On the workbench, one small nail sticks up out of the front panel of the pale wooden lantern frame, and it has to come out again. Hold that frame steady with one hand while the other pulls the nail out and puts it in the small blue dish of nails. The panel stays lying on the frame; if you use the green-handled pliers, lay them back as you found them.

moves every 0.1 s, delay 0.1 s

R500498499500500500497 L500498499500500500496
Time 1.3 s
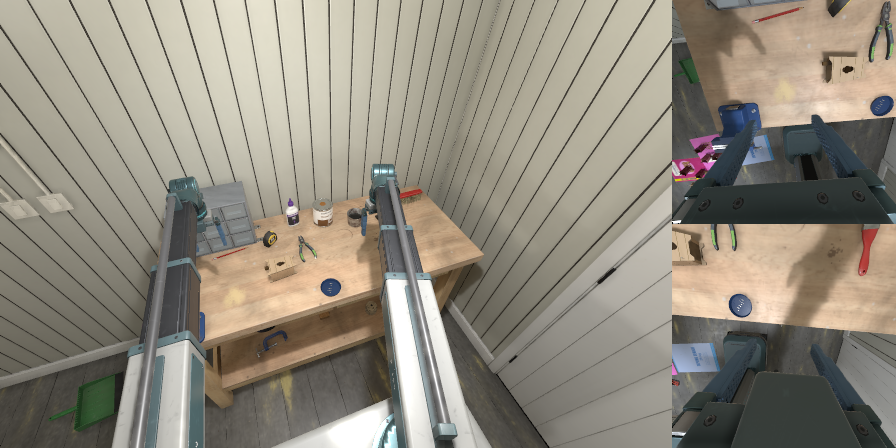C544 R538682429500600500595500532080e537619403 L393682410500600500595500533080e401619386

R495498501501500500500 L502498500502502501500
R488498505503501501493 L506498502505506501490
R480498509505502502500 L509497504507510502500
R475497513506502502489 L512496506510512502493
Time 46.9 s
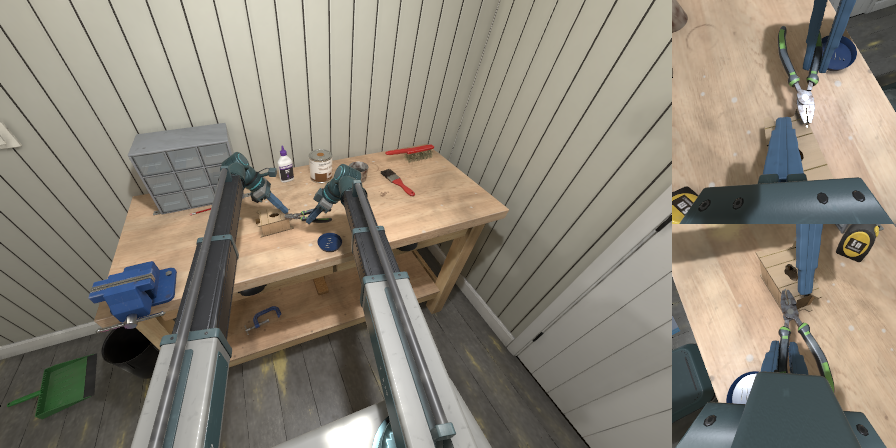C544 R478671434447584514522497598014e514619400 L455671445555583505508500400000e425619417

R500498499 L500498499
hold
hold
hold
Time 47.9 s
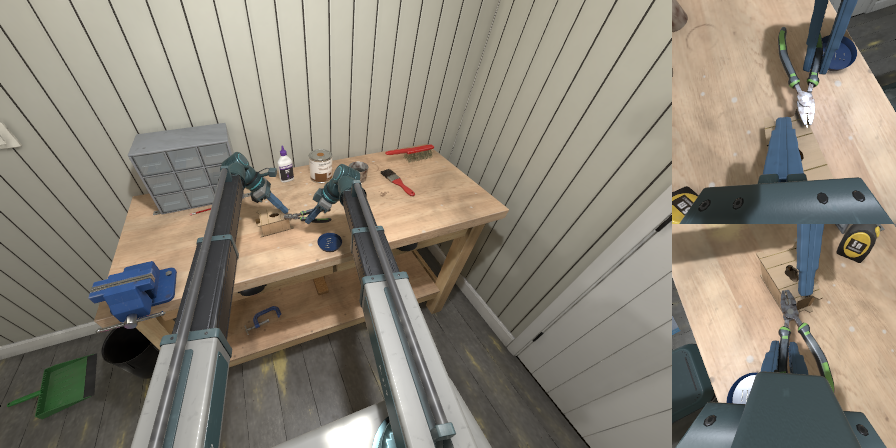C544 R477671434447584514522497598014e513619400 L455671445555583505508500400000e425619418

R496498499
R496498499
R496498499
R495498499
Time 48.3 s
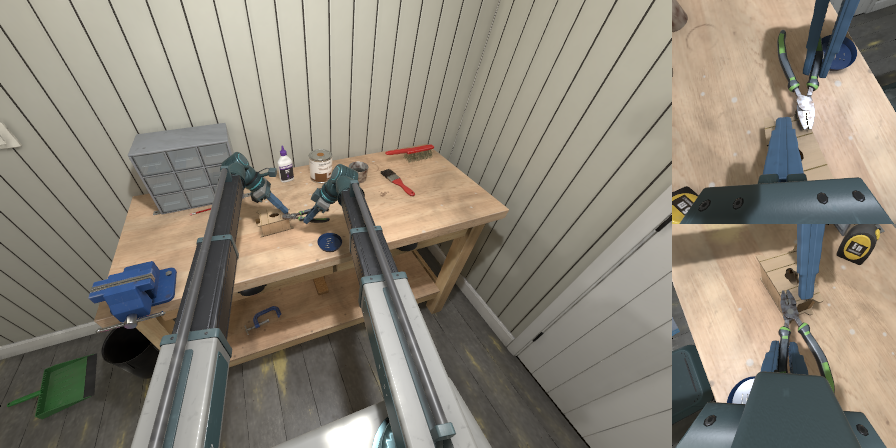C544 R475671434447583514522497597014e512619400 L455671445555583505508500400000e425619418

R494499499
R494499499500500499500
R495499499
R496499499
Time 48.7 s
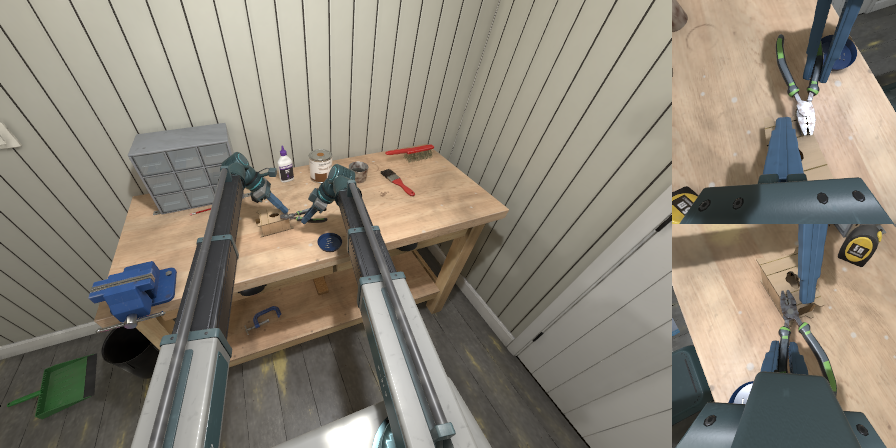C544 R473672434447584514522497597014e510619400 L455671445555583505508500400000e425619418

R497498499
hold
hold
hold
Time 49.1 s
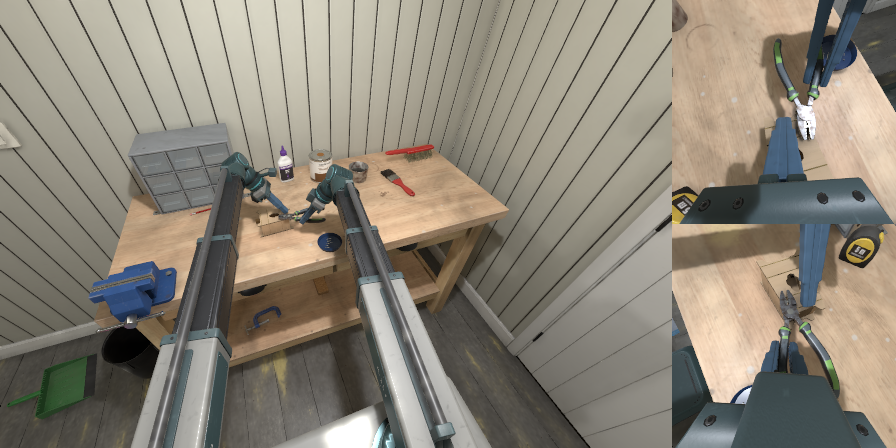C544 R472672434448584514522497597014e508619400 L455671445555583505508500400000e425619418

R501499499
R501499499500500499500
L500496499500500498500
L500491498501500494500
L499487496501500492500
L498486493501500491500
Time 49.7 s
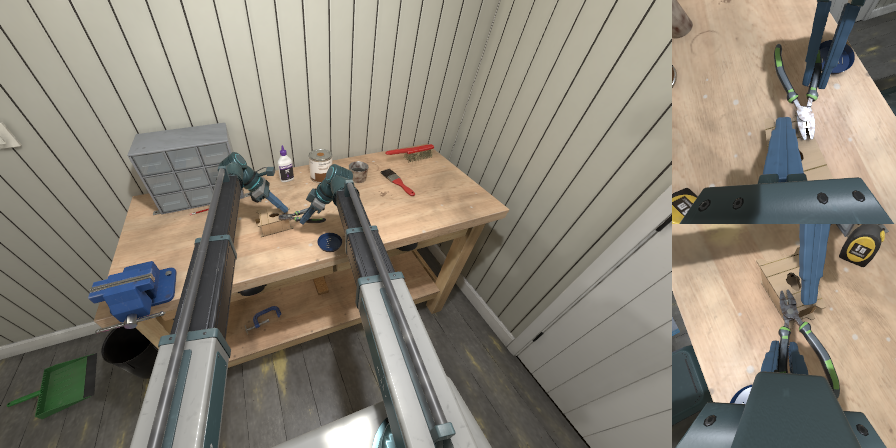C544 R472672434448584514522498597014e508619400 L456670445559580505508500400000e423619417

L498489490501500493500
L498493487
L498497485500500499500
L497499485500500501500
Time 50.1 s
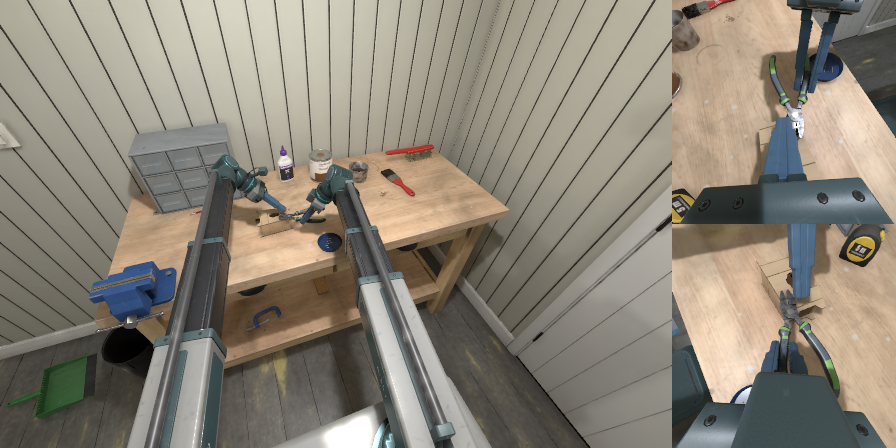C544 R472672434448584514522497597014e508619400 L455667441565576506509501400000e419619413

L498500488500500502500
L499500492
L500500496500500501500
L500499498
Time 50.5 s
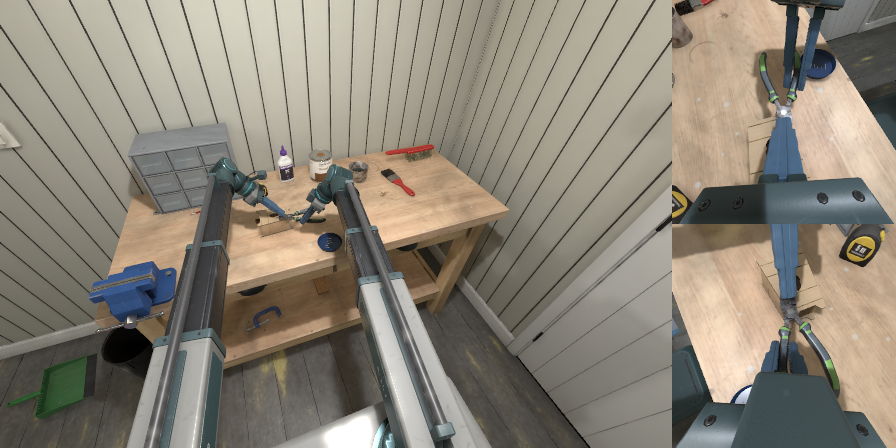C544 R472672434448584514522497597014e508619400 L454667437564577506509501400000e419619408

hold
hold
hold
hold
L500498498
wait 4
L500499499500500501500
L500500499
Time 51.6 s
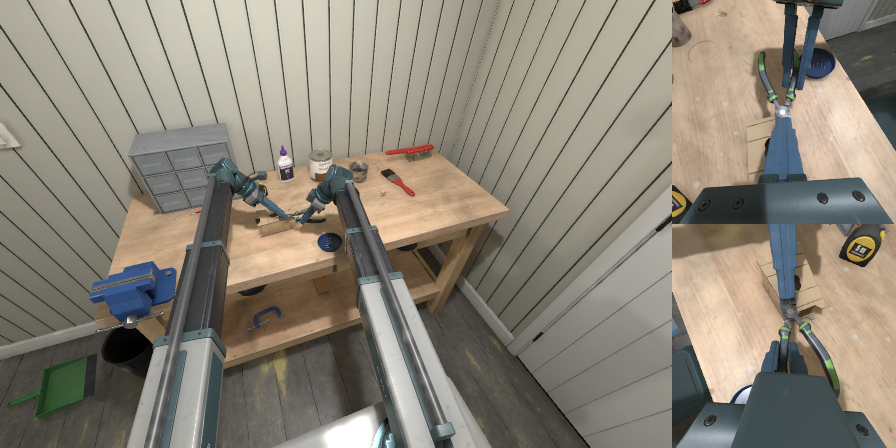C544 R472672434448584514522497597014e508619400 L454668436563577506509501400000e419619408

L500500499500500501500
L500500499500500502500
L500500499
L500499499500500501500
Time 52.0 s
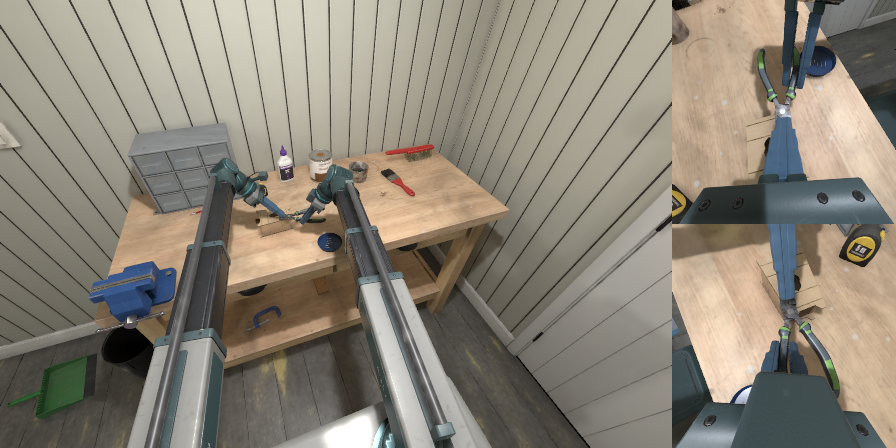C544 R472672434448584514522497597014e508619400 L454668436562579506509501400000e420619408

L500499499
L500500499500500501500
hold
L500498499500500500500
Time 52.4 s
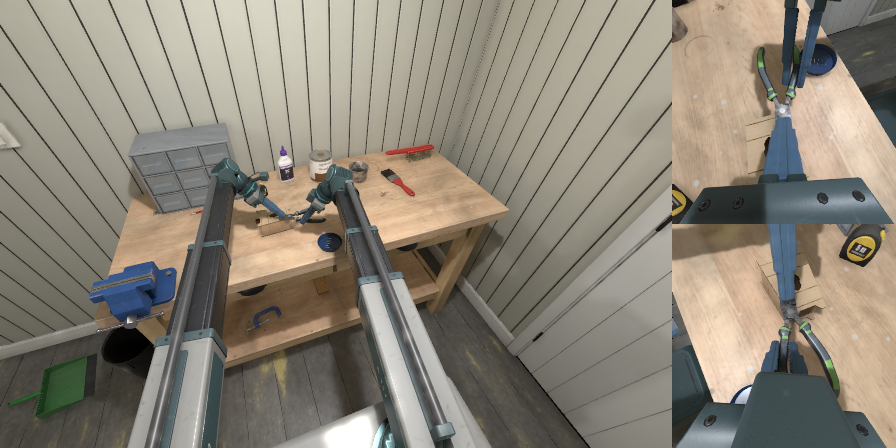C544 R472672434448584514522497597014e508619400 L454669437561579506509501400000e420619408

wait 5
L500499499
R500498499500500500514 L500499499500500501500
hold
hold
hold
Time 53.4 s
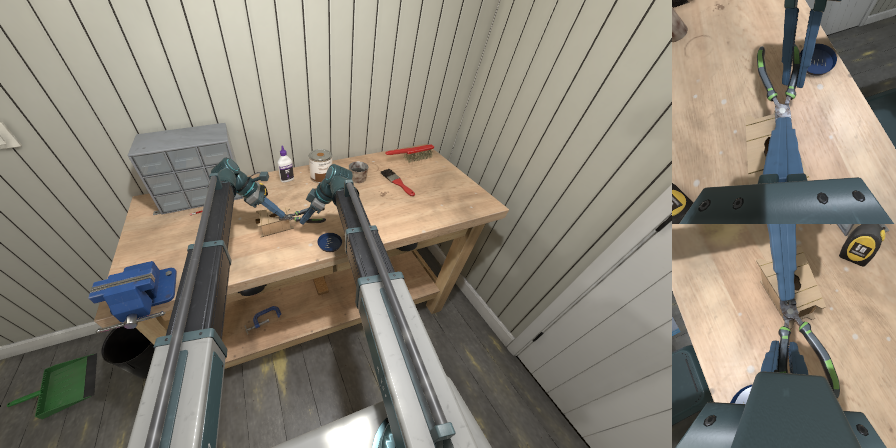C544 R472672434448584514522498597014e508619400 L454669437561579506509501400000e420619408

hold
hold
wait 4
R500497499500500501500
R500491499500502506500
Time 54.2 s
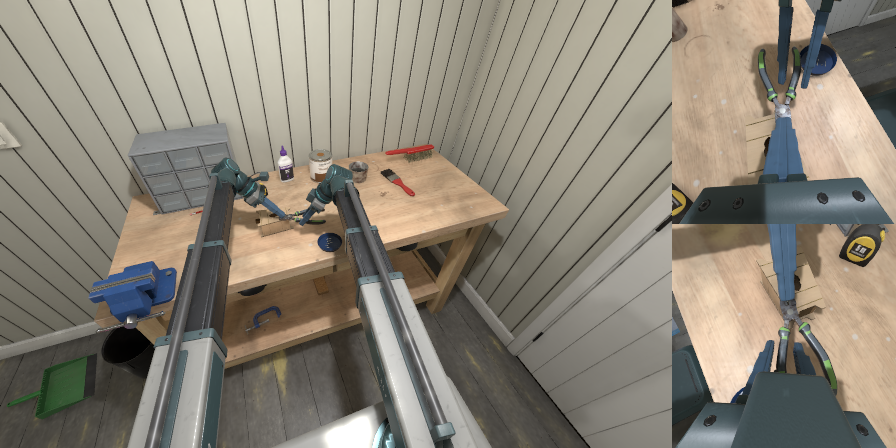C544 R472672434448584514522497597028e508619400 L454669437561579506509500400000e420619408

R500485499501504511500
R501483499501503511500
R500486500502501509500
R500491500501500505500
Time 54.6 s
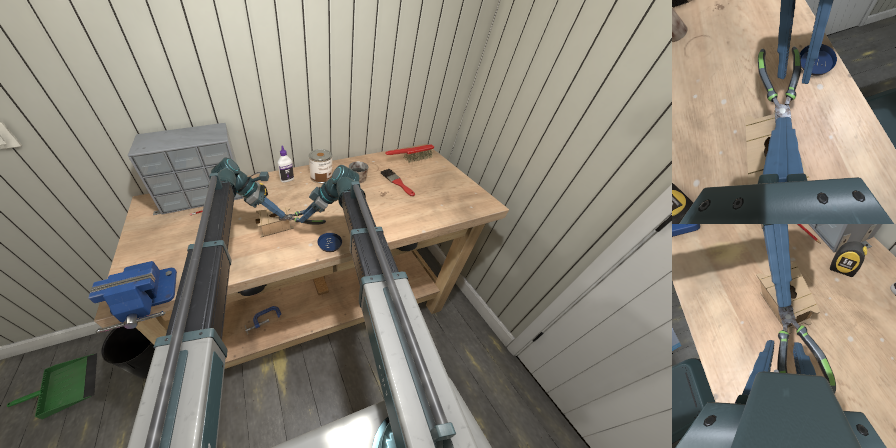C544 R472668434439577517526500597028e513619398 L454669437561579506509500400000e420619409

hold
hold
hold
R499498501500496500540
R498498503500492500540
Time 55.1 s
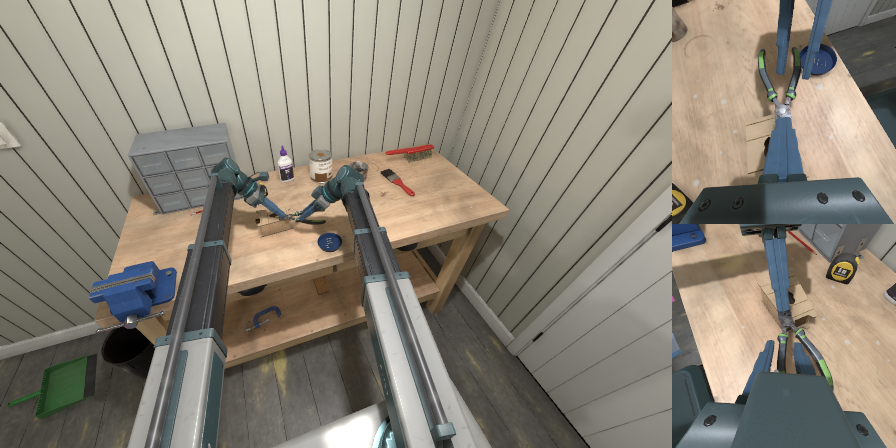C544 R472666434436575517526500597028e515619398 L454669437561579506509500400000e420619408

R498498506501488500540
R498499506501486500540
R498499506500485500540
R498498506500486500532
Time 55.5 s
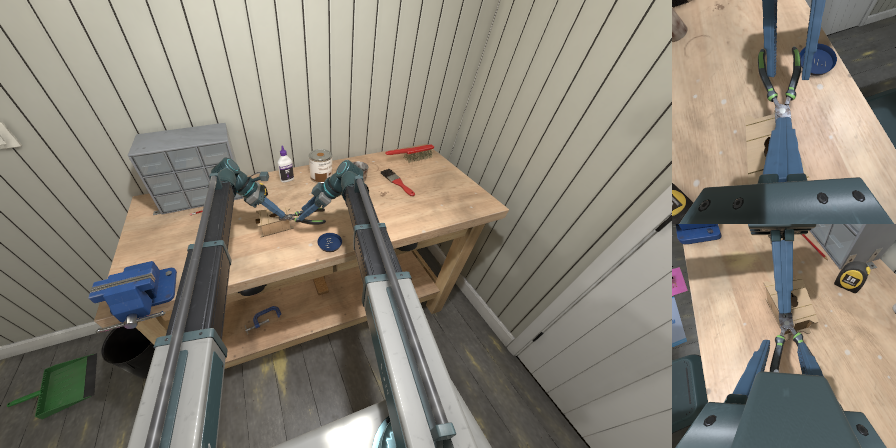C544 R471666436434574508511499599048e515619406 L454669437561579506509500400000e420619408

R498498505500488500500
R499498503500492500500
R499498501500496500500
R500498500
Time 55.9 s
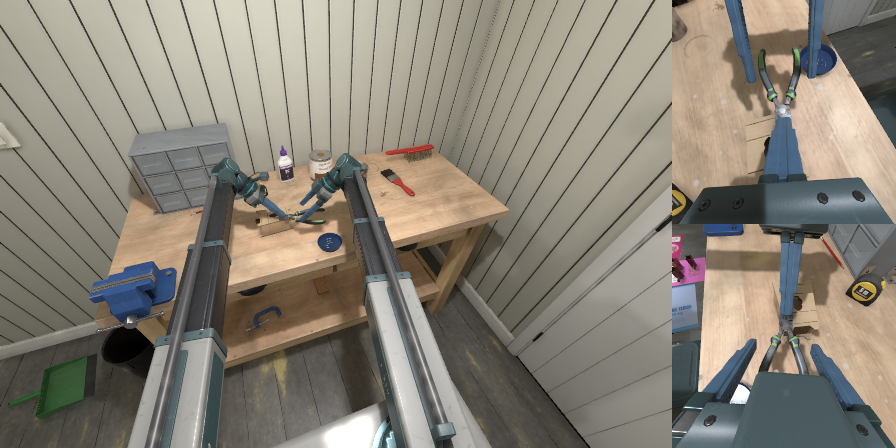C544 R470666439433574496494499600080e515619416 L454669436561579506509500400000e420619408

hold
hold
R500503499500500496500 L500500499500500501500
R500508499501499493500
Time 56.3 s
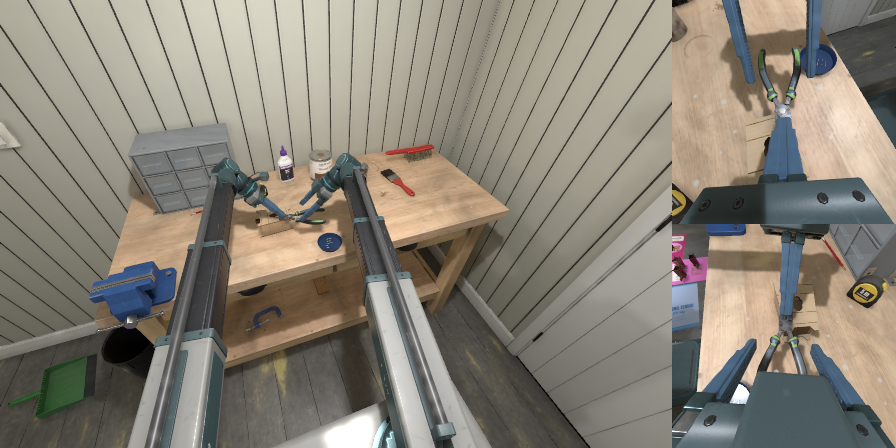C544 R471666439434575495492499600080e515619417 L454669437561579506509500400000e420619408

R500513500501499490500 L500500499500500501500
R501515500501499487500
R503515500501499486500
R507513500502500487500
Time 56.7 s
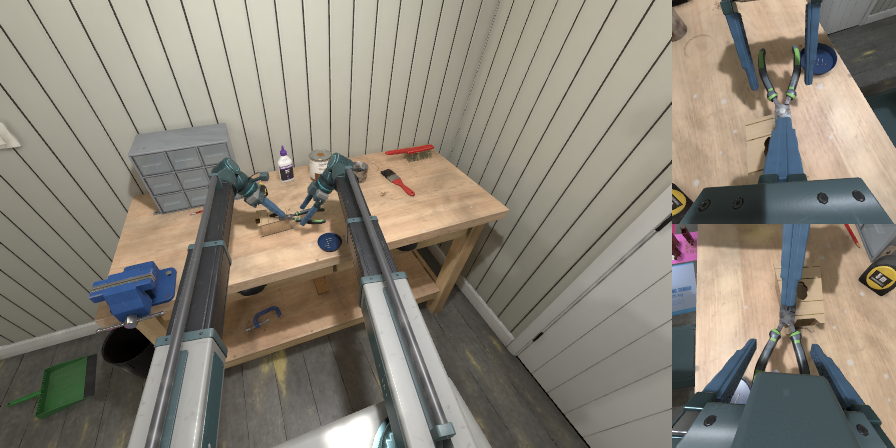C544 R471672439446584495491500600080e509619417 L454669437560580506509501400000e420619409

R508508500501500491500
R507503500
R505500500500500498500
hold
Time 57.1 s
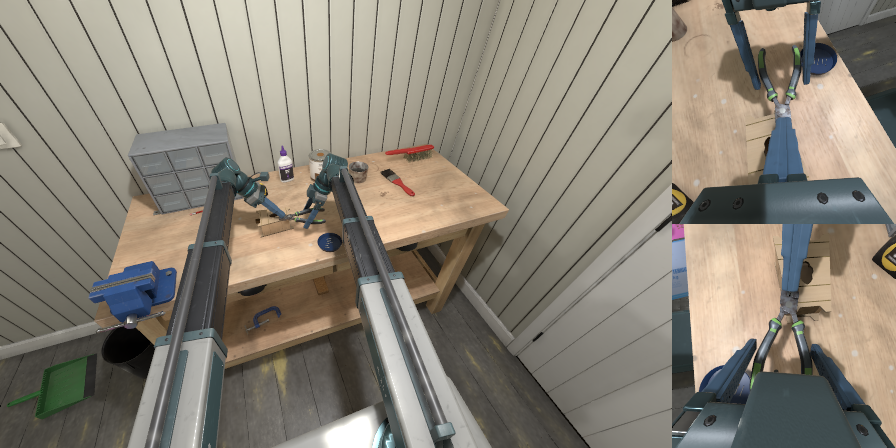C544 R474675439456590496491500600080e505619417 L454669437560580506509501400000e420619409

hold
hold
R501499500
R503498500
R505498500
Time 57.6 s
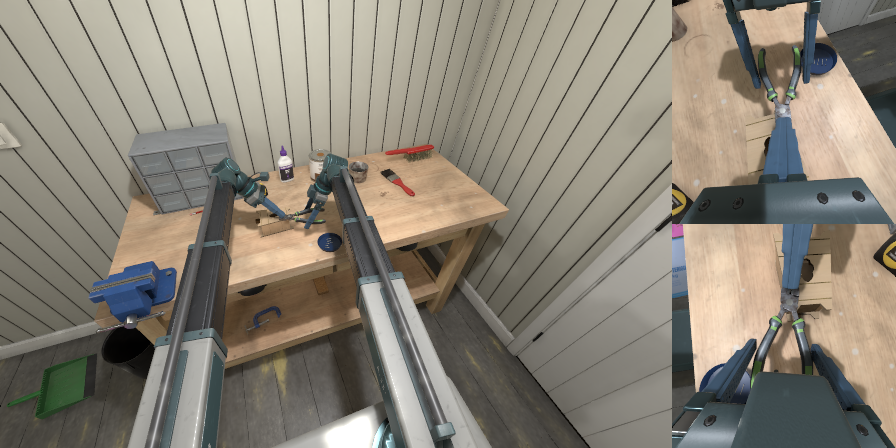C544 R474675439456590496491500600080e505619417 L454669437560580506509501400000e420619409

R506498500
R506499500
R506499500
R506498500
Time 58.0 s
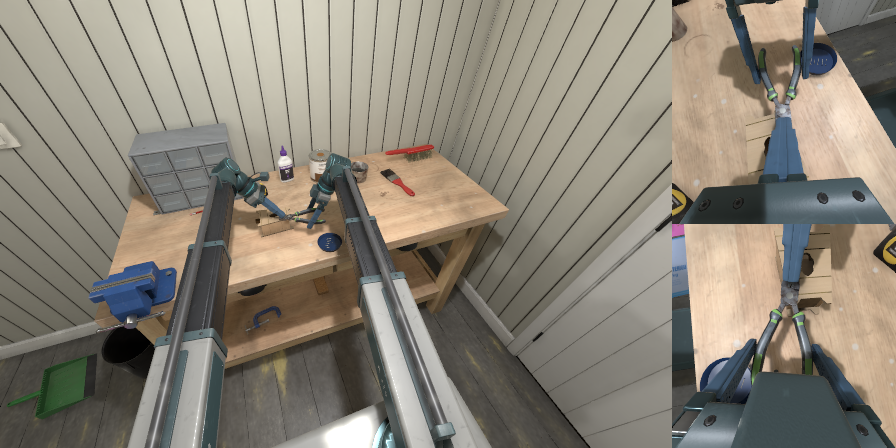C544 R477675440456590496491500600080e507619417 L454669437560580506509501400000e420619409

R506498500
R506498500
R506499500
R506499500
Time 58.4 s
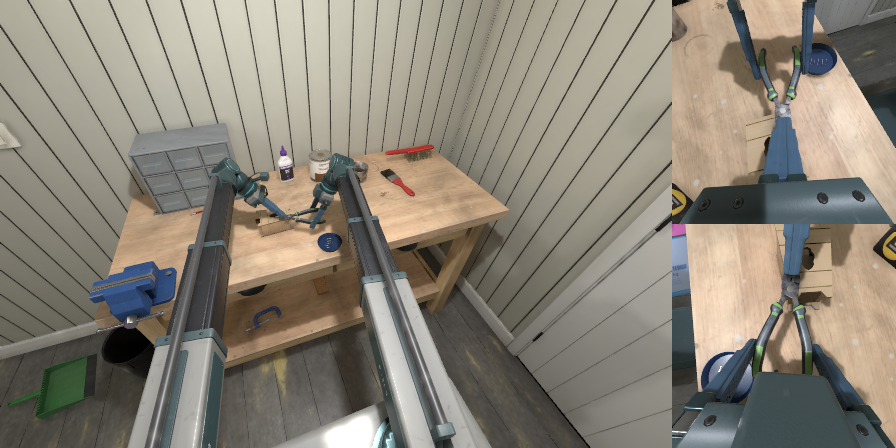C544 R479675440456590496491500600080e510619417 L454669437560580506509501400000e420619409

R506498500
R505498500
hold
hold
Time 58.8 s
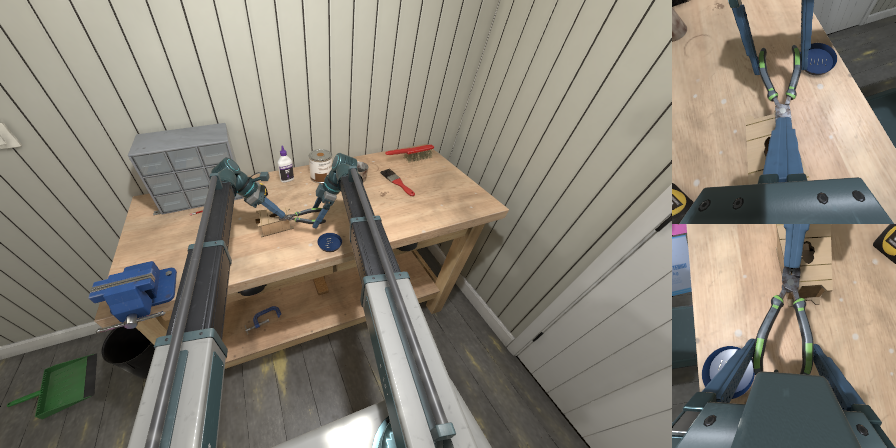C544 R482675440456590496491500600080e512619417 L454669437560580506509501400000e420619409

hold
R499499500500500500490
R500499499500500500490
R500499499500500500460
R500498499500500500460
R500498500500500500460
R499498500501500500490
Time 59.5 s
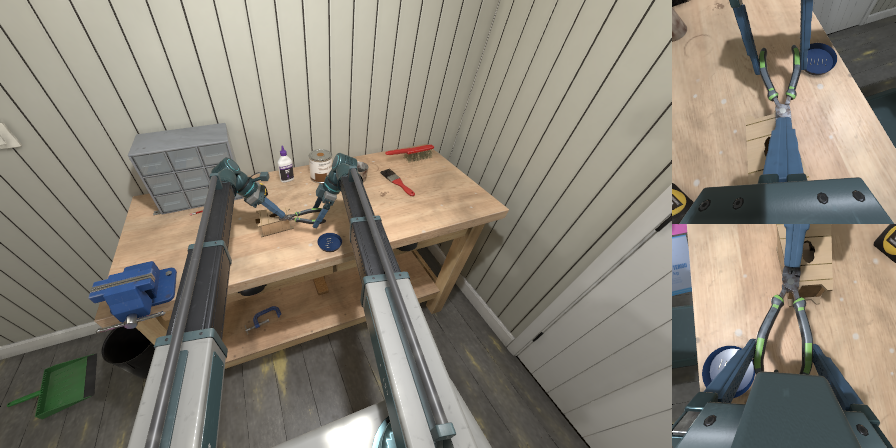C544 R482675440456590496491500600078e512619417 L454669437560580506509501400000e420619409

R499498500501500500490
R499498499500500500490
hold
hold
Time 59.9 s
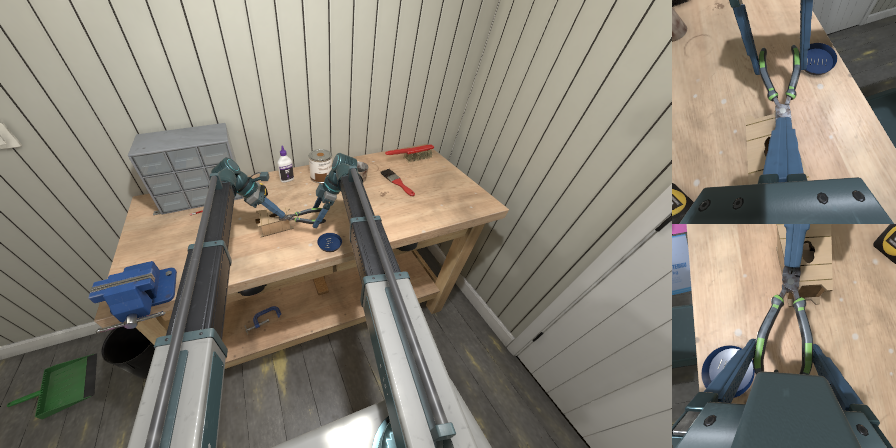C544 R482675440456590496490500600078e512619417 L454669437560580506509501400000e420619409

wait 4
L500497501500500498500
L500494504500500496500
R500498499 L502494508
R500498499 L504496511
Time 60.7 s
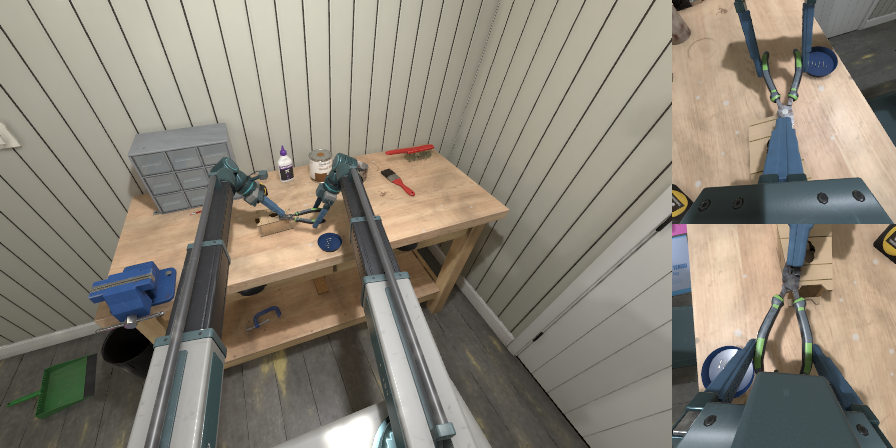C544 R482675440456590496491500600078e512619417 L454668438563578506509500400000e419619409

L506498513
L507499512500500501500
L505501507500500502500
L502502502500500503500
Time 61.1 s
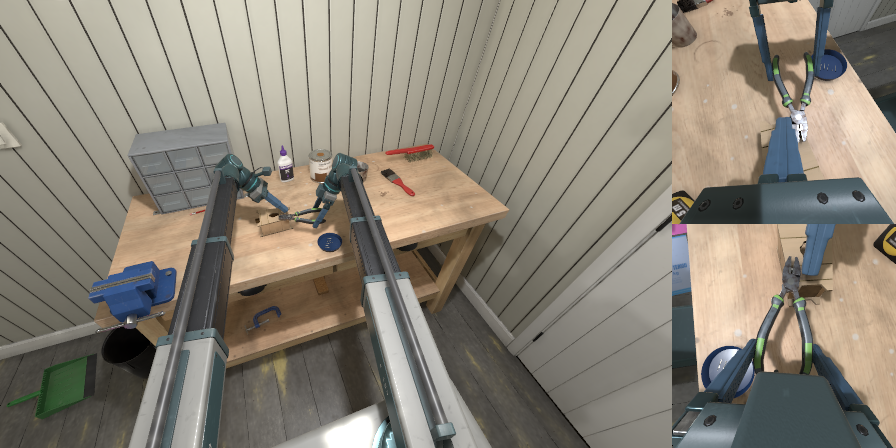C544 R482675440456590496490500600078e512619417 L456668443562578506509500400000e421619414

L500505500500500505500
L500506499499500507500
L500504499
L500500499500500502500
